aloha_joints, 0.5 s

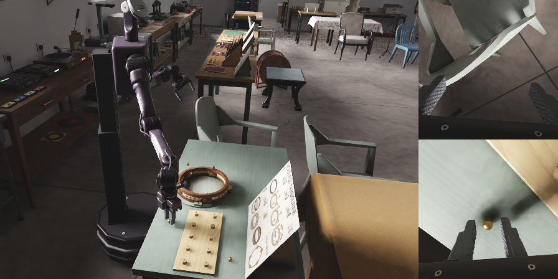R joints 11 35 76 47 22 -82 50, 164 -761 21, 0 0 -100, 49 -87 0, 32. L joints -21 -7 16 137 -2 -87 -79, 399 318 195, 46 13 -88, -78 -41 -47, 110. Torso joints 827. Base. Camera 62 -1893 973, 20 87 -45, 98 -21 3
[-0.360, -0.114, 0.276, 2.393, -0.033, -1.518, -1.382, 1.00, 0.190, 0.606, 1.334, 0.815, 0.385, -1.435, 0.867, 0.29, 0.827, 0.000, 0.000, 0.000]

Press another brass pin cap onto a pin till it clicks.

[-0.360, -0.114, 0.276, 2.393, -0.033, -1.518, -1.381, 1.00, 0.195, 0.610, 1.337, 0.794, 0.380, -1.417, 0.870, 0.00, 0.827, 0.000, 0.000, 0.000]
